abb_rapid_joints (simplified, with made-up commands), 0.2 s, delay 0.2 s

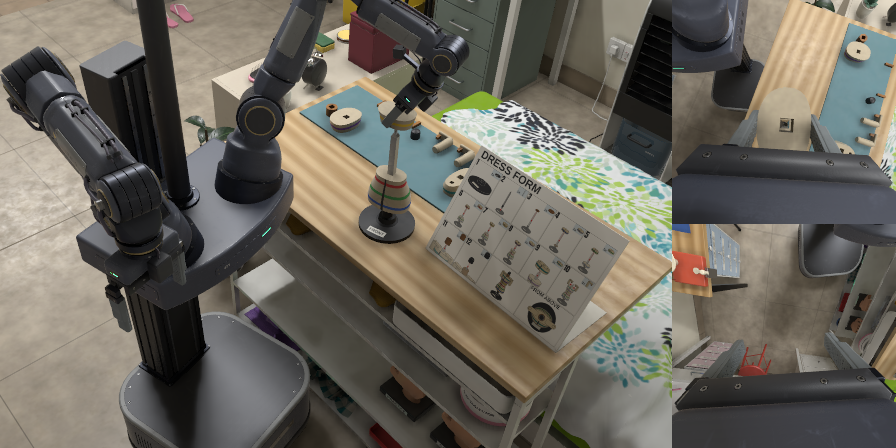R joints 19 -6 2 93 -19 87 -18, 324 -399 433, 0 0 -100, 0 100 0, 110. L joints 34 15 22 92 -29 101 -5, 315 385 351, -50 0 -87, -1 100 0, 65. Torso joints 583. Base. Camera 980 -887 1320, -40 62 -68, 83 56 3
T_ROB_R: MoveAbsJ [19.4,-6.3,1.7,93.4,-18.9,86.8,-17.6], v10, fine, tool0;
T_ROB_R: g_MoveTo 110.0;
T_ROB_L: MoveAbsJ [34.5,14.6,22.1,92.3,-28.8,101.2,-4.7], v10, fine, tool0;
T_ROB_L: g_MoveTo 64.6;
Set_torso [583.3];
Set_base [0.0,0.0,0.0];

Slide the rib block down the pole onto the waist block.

T_ROB_L: MoveAbsJ [34.6,15.0,21.9,92.9,-29.0,100.2,-4.3], v20, fine, tool0;
T_ROB_L: g_MoveTo 58.7;
